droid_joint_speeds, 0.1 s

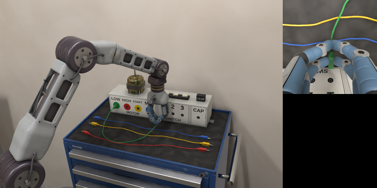R joints 27 33 86 0 61 -118, 830 -274 54, -1 0 -100, -3 100 0, 0, tips 19 -1 146, 18 8 147, -18 13 146, -18 -8 145. Torso joints 402. Camera -199 -690 737, 81 39 -44, 40 -91 -6

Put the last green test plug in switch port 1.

[-0.02, 0.02, -0.03, 0.00, 0.01, 0.01, 1.00, 0.000, 0.000, 0.000, 0.000, 0.000, 0.000, 0.000, 0.000, 0.000, 0.000, 0.000, 0.000, 0.000]
